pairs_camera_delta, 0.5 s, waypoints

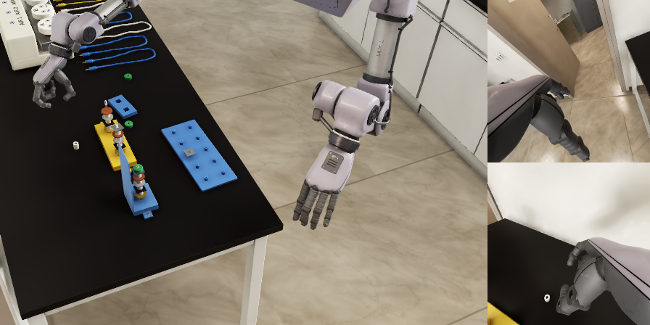R -534 -167 1750, 23 88 41, -85 39 -35, 24, tips 16 20 109, 23 73 110, 5 44 74, -11 40 66, -27 38 60. L 151 83 1310, -5 71 70, 55 -57 62, 96, tips 15 12 123, 26 -105 124, 5 -106 125, -16 -106 122, -40 -102 103. Base. Camera 1285, 5 -71 -70

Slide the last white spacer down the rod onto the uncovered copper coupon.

R: position x=+32 y=+99 z=+63 rotation rx=+0.8 ry=+3.9 rz=+1.6 grip=-8 thumb thumb_x=+0 thumb_y=+3 thumb_z=-1 index index_x=-1 index_y=-7 index_z=-1 middle middle_x=+0 middle_y=+0 middle_z=+0 ring ring_x=+0 ring_y=+0 ring_z=+0 little little_x=+0 little_y=+0 little_z=+0 | L: position x=+1 y=+0 z=+0 | base forward=+0 left=+0 turn_left=+0.0
